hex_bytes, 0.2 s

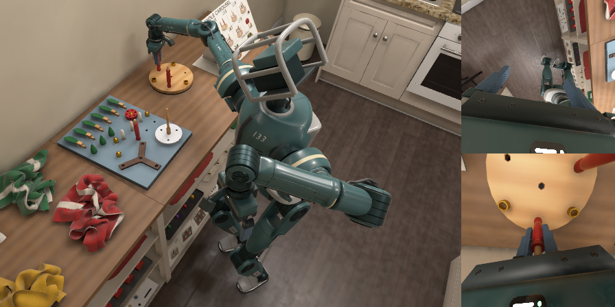R -268 1145 1480, 0 100 0, -22 0 -98, 19. L 68 783 436, 0 100 0, -43 0 90, 110. Base. Camera 1232, 6 78 62, 100 -8 0

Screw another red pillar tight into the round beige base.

8008008007FE7FF4C2B08800800800800800800000800800800
